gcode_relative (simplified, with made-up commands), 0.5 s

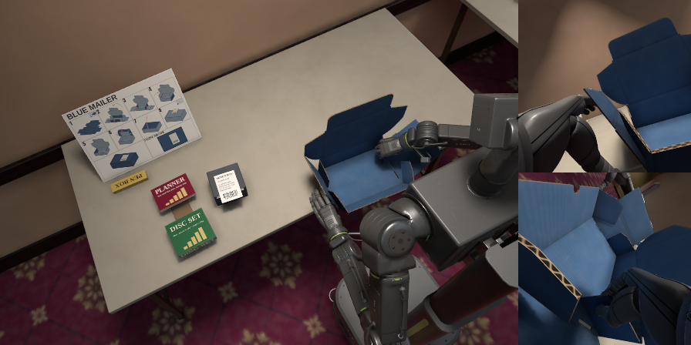R 429 -111 804, 34 -8 -94, 26 97 1, 0, tips 12 34 103, 17 44 105, 2 42 103, -10 41 101, -23 40 92. L 336 175 842, 67 -33 -67, -74 -19 -65, 81, tips 13 26 94, 19 -103 95, 3 -105 96, -11 -105 93, -24 -101 75. Base. Camera -139 546 2112, 48 -15 -87, -43 -90 -9

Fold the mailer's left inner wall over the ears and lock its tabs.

T1 G91 G1 X-3.5 Y-0.3 Z-12.0
T1 M100 (thumb) -1.0 0.5 0.0
T1 M100 (index) -0.2 -0.9 -0.5
T1 M100 (ring) -0.5 -0.9 -0.2
T2 G91 G1 X-3.2 Y-12.9 Z0.9 A0.2 B0.2 C0.6 S80.6
T2 M100 (index) -1.4 -1.0 0.0
